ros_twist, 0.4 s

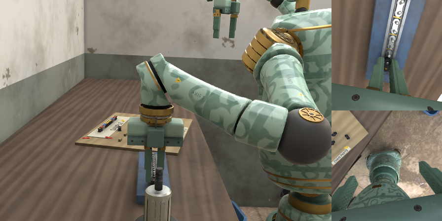R 394 -118 1172, 0 0 -100, 0 -100 0, 110. L 203 520 892, 0 0 -100, -79 -61 0, 11. Camera -229 1091 1205, 57 -79 -23, -81 -59 5

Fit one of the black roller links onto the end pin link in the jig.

right_twist: {linear: {x: 0.000, y: 0.000, z: 0.000}, angular: {x: 0.00, y: 0.00, z: 0.00}}
right_gripper: {position: 0.110}
left_twist: {linear: {x: -0.001, y: 0.000, z: -0.004}, angular: {x: 0.00, y: 0.00, z: 0.00}}
left_gripper: {position: 0.008}
